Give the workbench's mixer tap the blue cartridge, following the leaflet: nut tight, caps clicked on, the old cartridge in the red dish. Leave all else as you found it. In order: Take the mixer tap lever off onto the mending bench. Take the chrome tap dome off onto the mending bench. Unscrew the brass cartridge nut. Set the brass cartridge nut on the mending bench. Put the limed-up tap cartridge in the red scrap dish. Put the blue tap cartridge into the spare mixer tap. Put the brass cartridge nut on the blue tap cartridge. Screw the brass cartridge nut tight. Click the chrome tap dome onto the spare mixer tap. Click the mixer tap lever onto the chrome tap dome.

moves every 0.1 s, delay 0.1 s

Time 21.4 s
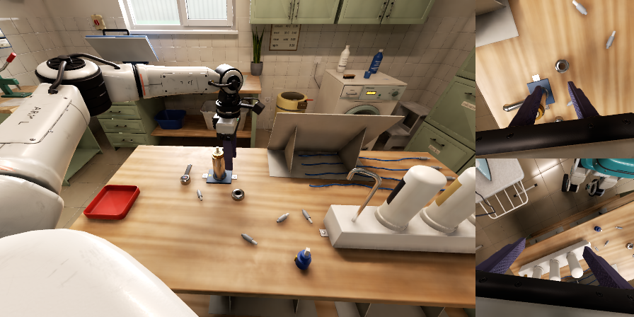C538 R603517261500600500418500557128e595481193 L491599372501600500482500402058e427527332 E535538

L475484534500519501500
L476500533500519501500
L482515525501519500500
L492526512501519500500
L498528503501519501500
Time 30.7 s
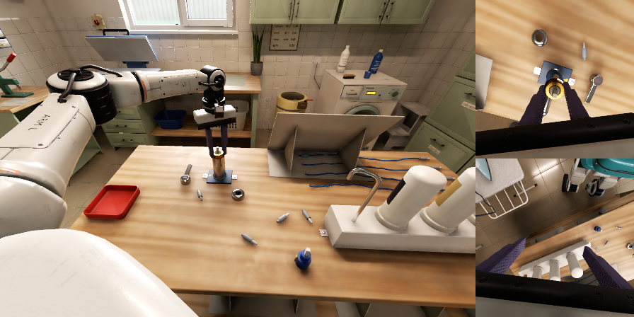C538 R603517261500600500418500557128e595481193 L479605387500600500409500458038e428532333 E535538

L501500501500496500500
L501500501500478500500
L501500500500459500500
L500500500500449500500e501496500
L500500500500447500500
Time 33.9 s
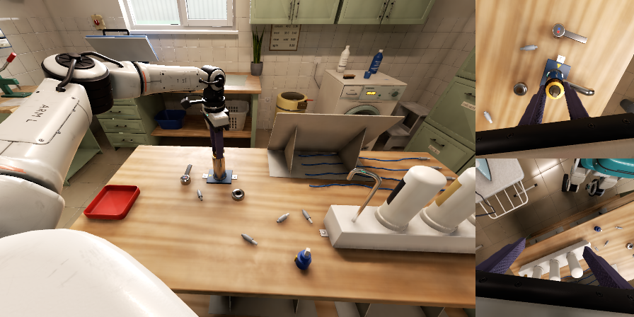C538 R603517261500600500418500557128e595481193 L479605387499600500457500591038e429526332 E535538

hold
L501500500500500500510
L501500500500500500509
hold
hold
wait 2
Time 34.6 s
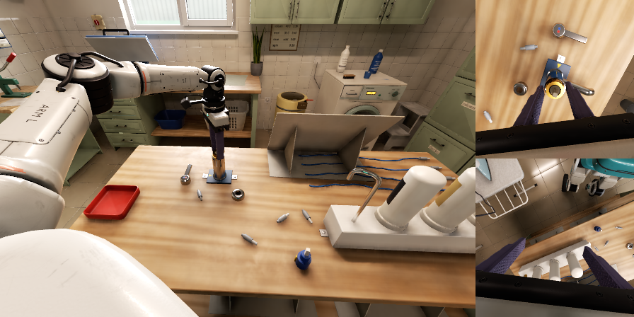C538 R603517261500600500418500557128e595481193 L479605387500600500457500590048e429526332 E535538

L500500500500503500500
L501500500500511500500
L501500500500522499500
L500500500500538500500
L499500500500550500500
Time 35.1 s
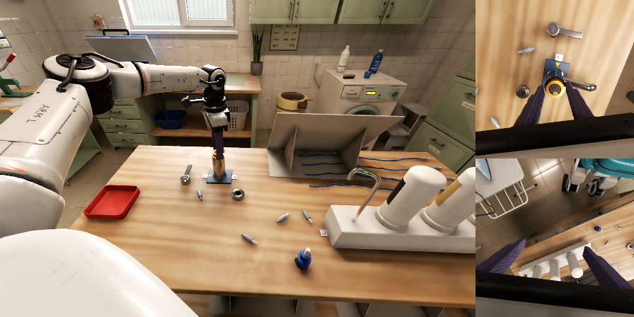C538 R603517261500600500418500557128e595481193 L479604387500600500474500596047e429526332 E535538

L500500500500554500500
L500500500500555500500
L500500500500556500500
L500500500500555500500e500500500
L500500500500555500500
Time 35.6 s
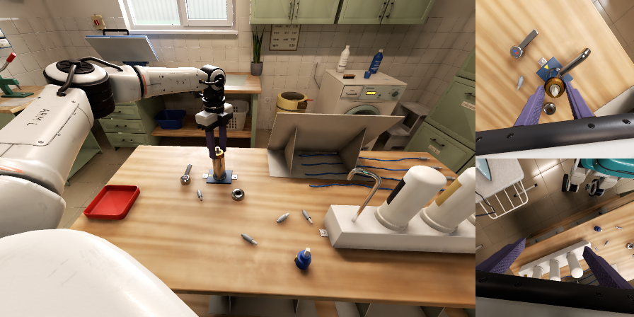C538 R603517261500600500418500557128e595481193 L479604387500600500567500574047e429529333 E535538

L501499500500555500500
L500500500500555500500
L500500500500555500500
L500501500500555500500
L500500500500555499500e499499500
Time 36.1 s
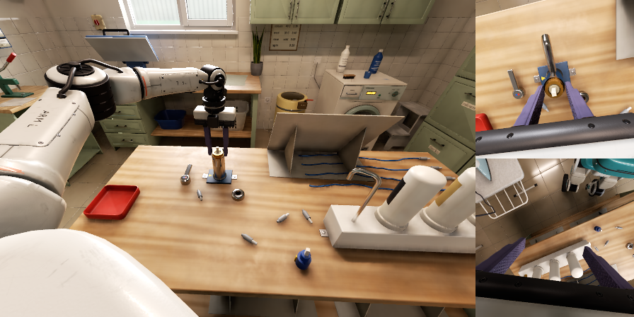C538 R603517261500600500418500557128e595481193 L479604387500600500598500481047e428530333 E535538

L500500500500555500500
L500499500500555500500
L500500500500555500500
L499500501500555500500
L500500500500555500500
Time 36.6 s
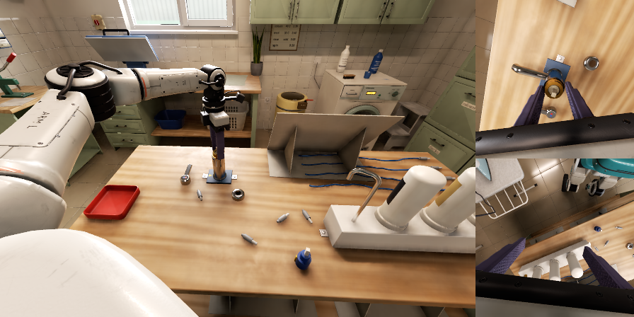C538 R603517261500600500418500557128e595481193 L479604387500600500533500406047e428530333 E535538

L500501500500555500500
L500500500500555500500
L500500500500555500500e500500500
L500500500500556500500
L500500500500547501500
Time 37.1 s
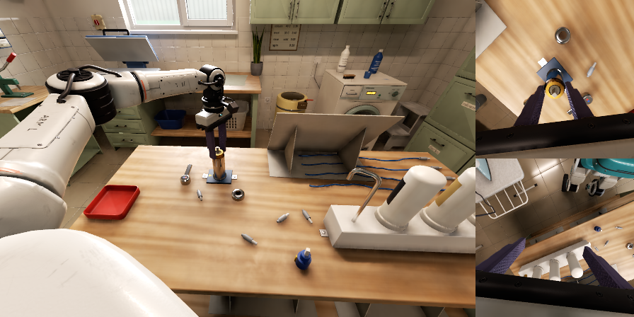C538 R603517261500600500418500557128e595481193 L479604387500600500436500424047e427532333 E535538

L500500500500525501500
hold
hold
L500500500500500500480
hold
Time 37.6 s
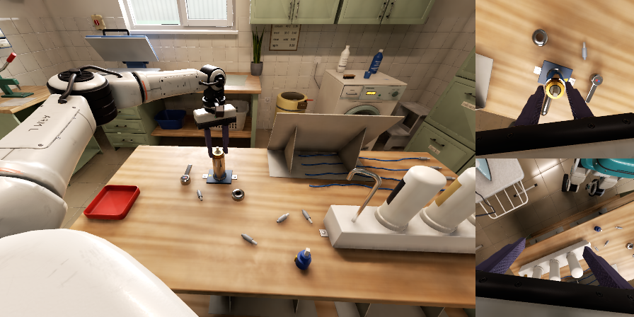C538 R603517261500600500418500557128e595481193 L479604387500600500409500458047e428532333 E535538

hold
hold
hold
hold
L501500500500492499500
L501500500500472499500
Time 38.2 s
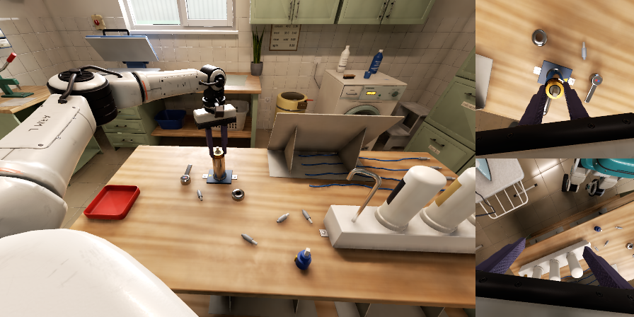C538 R603517261500600500418500557128e595481193 L479604387500600500409500458038e428532333 E535538

L501500500500455500500
L500500500500448500500e500496499
L500500500500448499500
L500501500500448500500
L500501500500448500500
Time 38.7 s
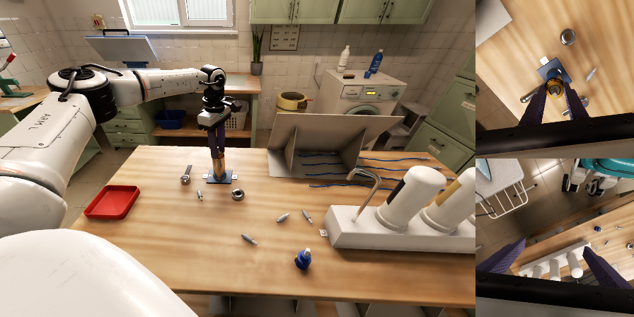C538 R603517261500600500418500557128e595481193 L479604387500600500464500407038e428531333 E535538

L500501499500448500500
L500501499500448500500e499497499
L500501499500448500500
L500501499500448500500
L500501499500448500500
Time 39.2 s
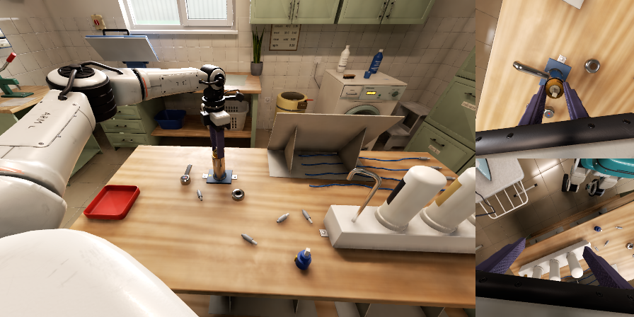C538 R603517261500600500418500557128e595481193 L479604388500600500557500418038e428530333 E535538

L500501499500448500500e499497499
L500501498500448500500
L501501498500448500500
L501501498500448500500
L501501498500448500500e501497500
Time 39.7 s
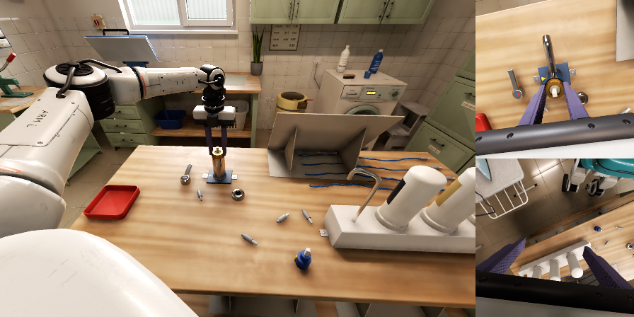C538 R603517261500600500418500557128e595481193 L479604388500600500600500502038e428529333 E535538

L501501498500448500500
L501501498499448500500
L501501498499448500500
L502501499500448500500e502494499
L502501499500448499500
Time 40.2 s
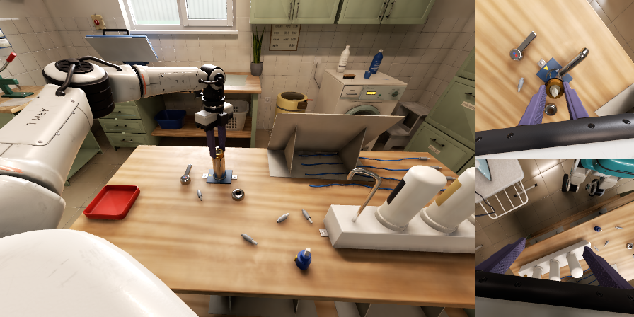C538 R603517261500600500418500557128e595481193 L479604388500600500553500585038e428528333 E535538

L502501499500448499500
L502501499500448500500
L502501499500456500510
L502501499500476499509
hold
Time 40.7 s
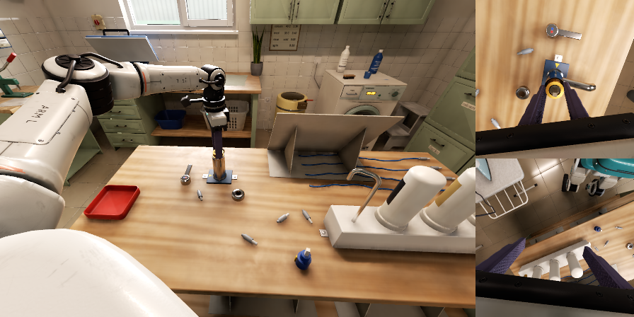C538 R603517261500600500418500557128e595481193 L479604387499600500464500593038e429526332 E535538

hold
L500500501500503500500
L499499501500510500500
L500499500500522500500
L500500500500538500500
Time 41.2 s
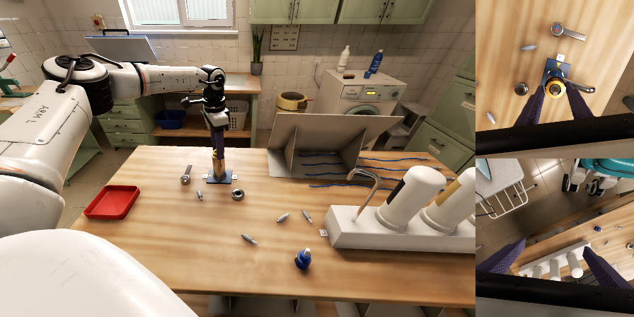C538 R603517261500600500418500557128e595481193 L479604387500600500464500593047e429527332 E535538

L500500500500550500500
L500500500500555500500e500501500
L500500500500555500500
L500500500501555500500
L500500500501555500500
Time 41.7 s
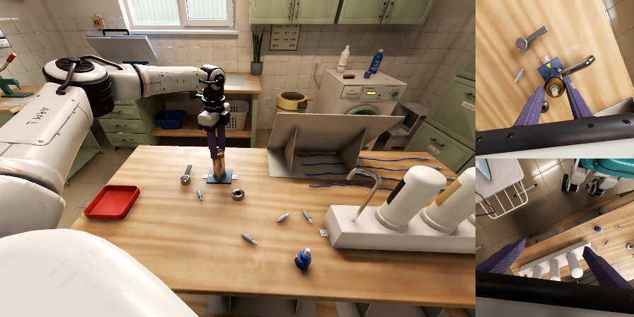C538 R603517261500600500418500557128e595481193 L479604387500600500550500587047e429528333 E535538

L500500500500555500500
L500500500500555500500
L500500500500555500500e499499499
L500500500500555500500
L500499501500555500500
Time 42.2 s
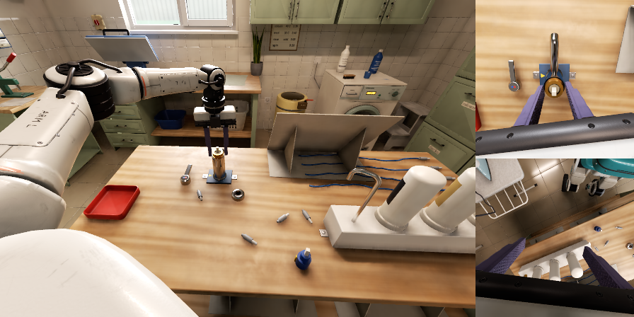C538 R603517261500600500418500557128e595481193 L479604387500600500600500501047e428529333 E535538

L500500500500555500500
L500501500500555500500
L500500500500556500500
L500500500500555500500
L499500500500555500500e500499500
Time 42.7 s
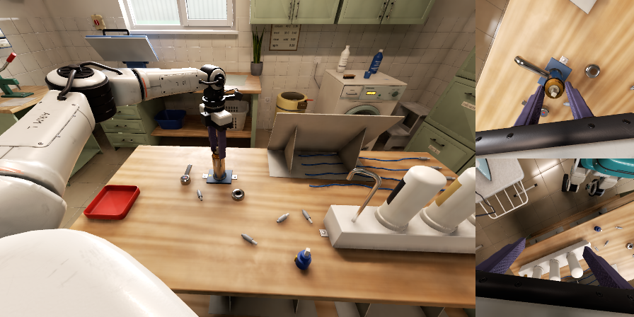C538 R603517261500600500418500557128e595481193 L479604387500600500551500414047e428531333 E535538

L500500500500555500500
L501500500500555500500
L500501500500555500500
L500500500500555500500
L500499500500555500500
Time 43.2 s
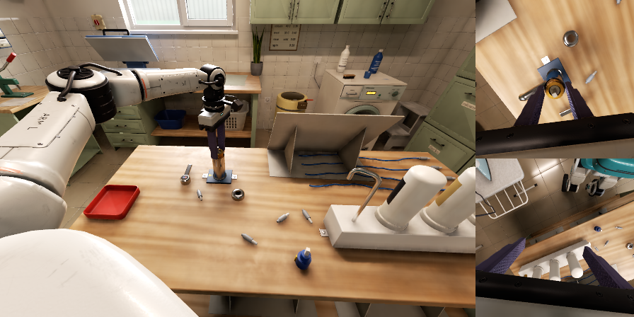C538 R603517261500600500418500557128e595481193 L479604387500600500453500412047e428531333 E535538

L500500500500547500500
L500501500500526500500
hold
hold
L500499500500499501480
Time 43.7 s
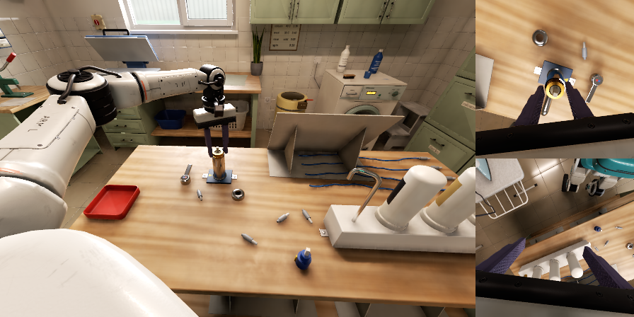C538 R603517261500600500418500557128e595481193 L479604387500600500409500459047e427532333 E535538

hold
L500500500500500500500
hold
hold
hold
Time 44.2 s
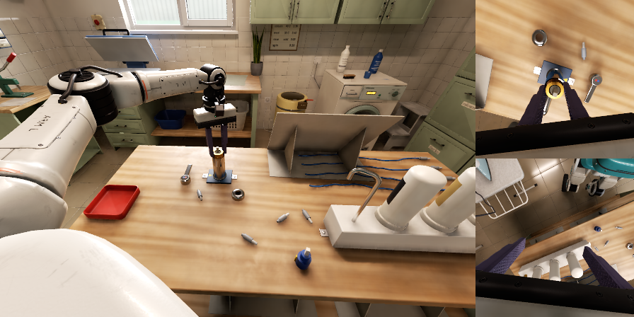C538 R603517261500600500418500557128e595481193 L479604387499600500409500458038e428532333 E535538

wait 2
L501498500500492499500e500496500
L501495500500482499500
L501495500500466499500
L501495500500453500500
L500495500501446500500
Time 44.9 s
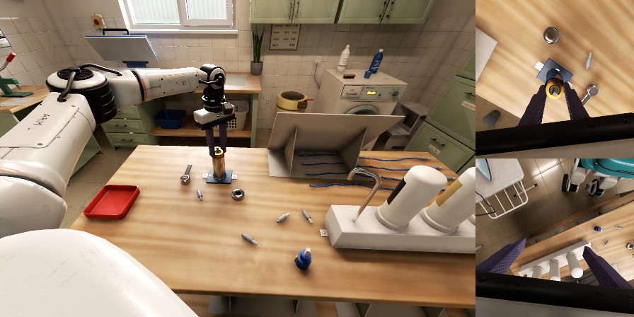C538 R603517261500600500418500557128e595481193 L479604387500600499431499427038e428531333 E535538

L500495500501445500500
L500495500500445500500e501493499
L500495500501445500500
L500495499501445500500
L500495499500444500500
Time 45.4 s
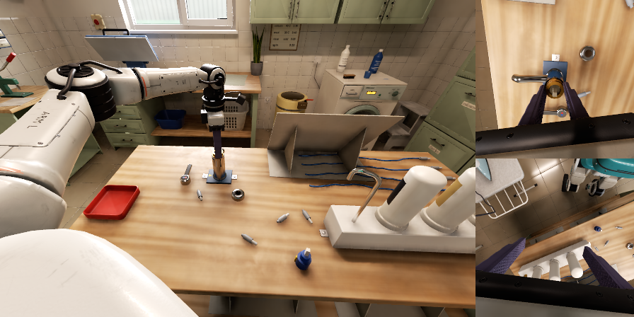C538 R603517261500600500418500557128e595481193 L479604387500600500527500404038e428530332 E535538

L500495499500444500500
L500495499500445500500
L500495499500445500500
L500495498500445500500e500494499
L501495498500445500500e501493499
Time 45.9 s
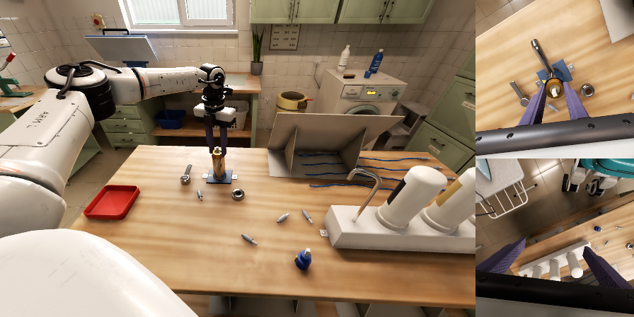C538 R603517261500600500418500557128e595481193 L479604387500600500597500475038e428530332 E535538

L501495498500445500500e500496499
L501495498500445500500e501497500
L501495498500445500500e502495500
L501495498500445500500
L502495498500445500500
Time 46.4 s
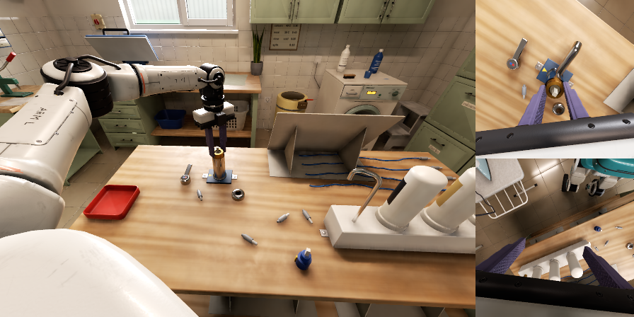C538 R603517261500600500418500557128e595481193 L479603387500600500571500570038e428527332 E535538

L502495499500445500500
L502496499500444500500
L501497499500444500500
L500502499499449500500e503495500
L500502500499468500500
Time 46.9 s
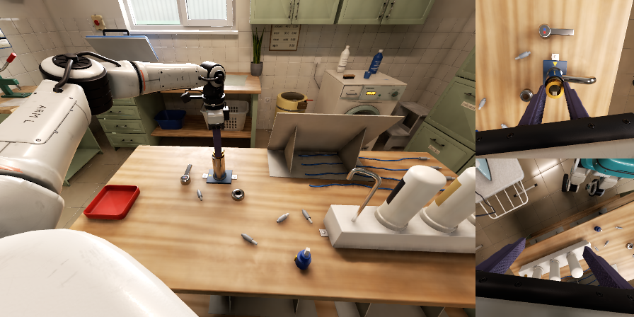C538 R603517261500600500418500557128e595481193 L479602388500600501476500597038e429526332 E535538

hold
L500500499
L500500499500500500500
hold
hold
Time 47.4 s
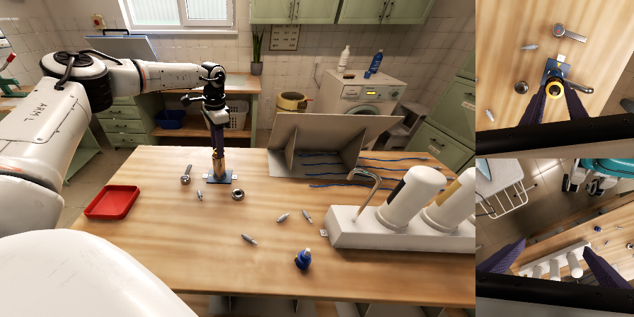C538 R603517261500600500418500557128e595481193 L479603387500600500458500591038e429525332 E535538

L500494500
L500487500
L500478500
L500472497500501500500
L500476482500508500500
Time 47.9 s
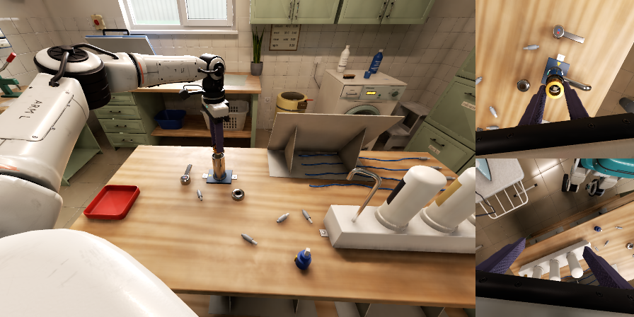C538 R603517261500600500418500557128e595481193 L479596387500600500458500591038e429523332 E535538

L499486465500515500500
L499503455500519500500
L500518453499519500500
L500532457499519500500
L500540463499519500500
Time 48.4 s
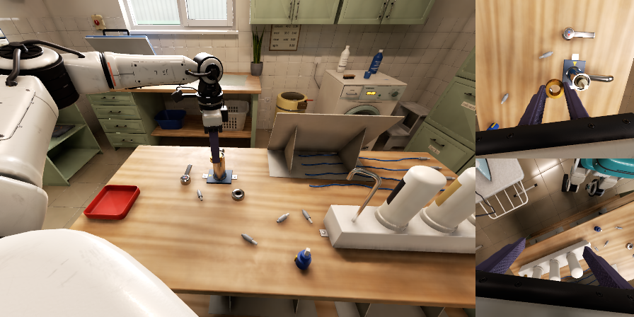C538 R603517261500600500418500557128e595481193 L480596367500600501486499599038e417522327 E535538

L500544466499519500500
L500544468499519500500e493511499
L500544475499519500500e498510501
L500542484499518500500e501515503
L500536492500511500500e501517503
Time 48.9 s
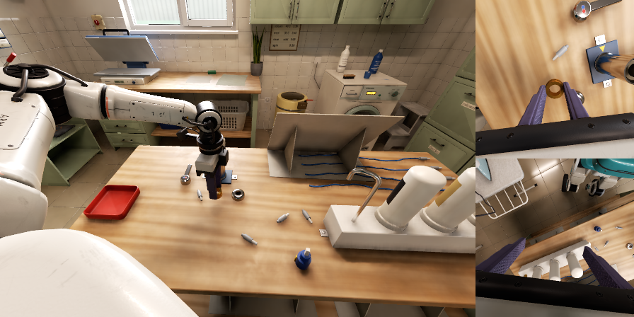C538 R603517261500600500418500557128e595481193 L479620351500600500522500597038e412529327 E535538

L500528497
L500518499500501499500
L500511500
L500505500
hold
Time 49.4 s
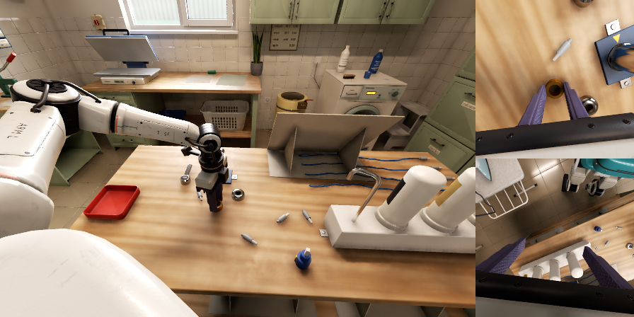C538 R603517261500600500418500557128e595481193 L479632350500600500529500596038e413535328 E535538

hold
L500501500500500500520
hold
hold
hold
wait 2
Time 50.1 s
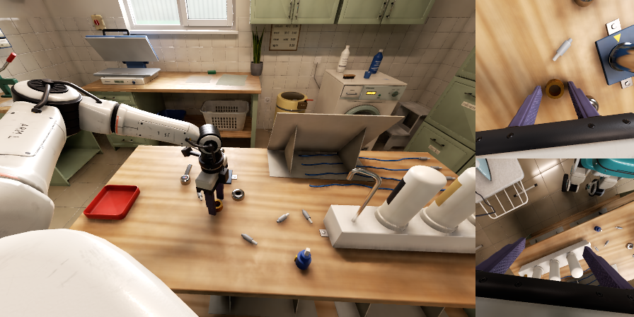C538 R603517261500600500418500557128e595481193 L479632350500600500529500596058e413535328 E535538

L500493501
L500482501500501500500
L500470505500505500488
L500460511500513500500
L500455520500518500500
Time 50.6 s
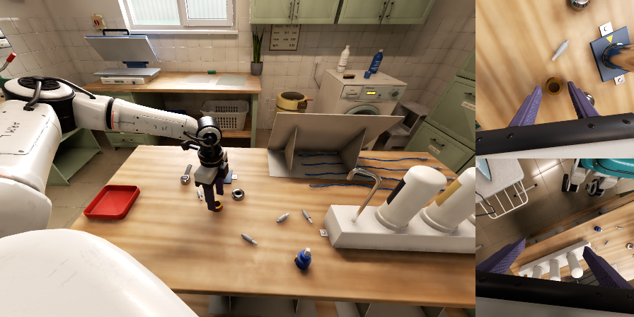C538 R603517261500600500418500557128e595481193 L479625351500600500532500595058e412533327 E535538

L500456527500519501500
L500458531500519501500
L500458532500519501500e512486503
L500463536500519500500e516485504
L500471542500519500500
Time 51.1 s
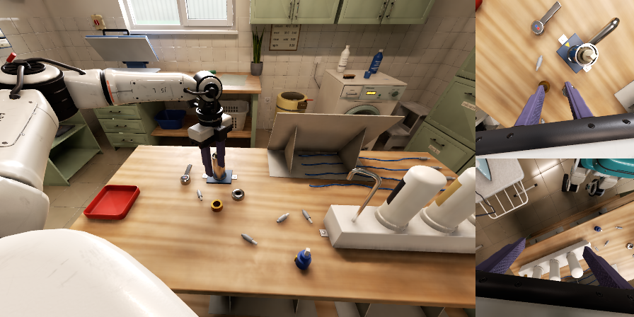C538 R603517261500600500418500557128e595481193 L479601365500600500563500578046e414527327 E535538

L500484545501519500500
L501500544501519500500
L500515533501519501500
L500527516501519501500
L499529504501515500500
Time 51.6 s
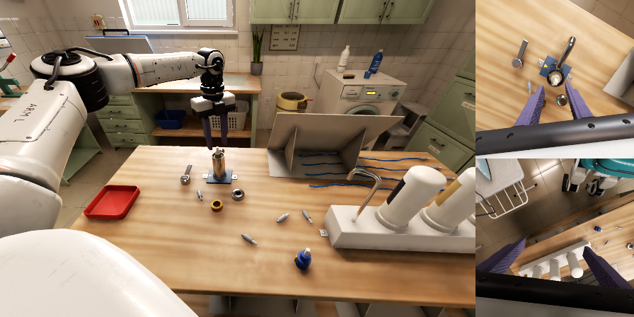C538 R603517261500600500418500557128e595481193 L479595386500600499586500551046e428526332 E535538

L499522500501508500500
L500513500501503500500
hold
hold
hold
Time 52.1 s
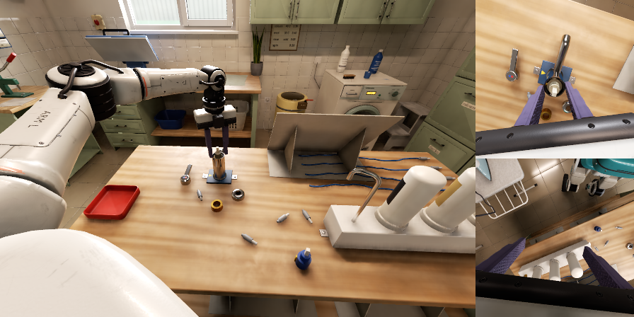C538 R603517261500600500418500557128e595481193 L479605387500600500593500537046e428530333 E535538

L500500500500500500466
hold
hold
hold
hold
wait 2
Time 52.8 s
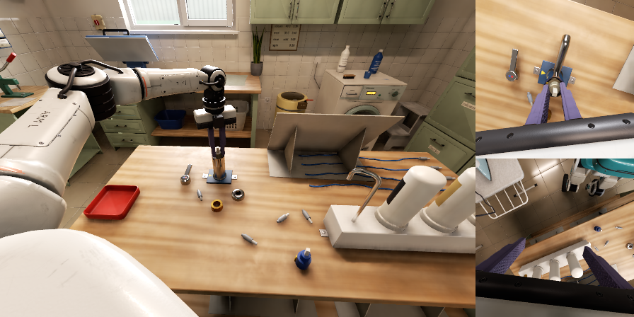C538 R603517261500600500418500557128e595481193 L479605387500600500593500537023e428530333 E535538

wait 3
L500490500
L500480500
L500473500
L497471499500501500500
L483474494500504500500
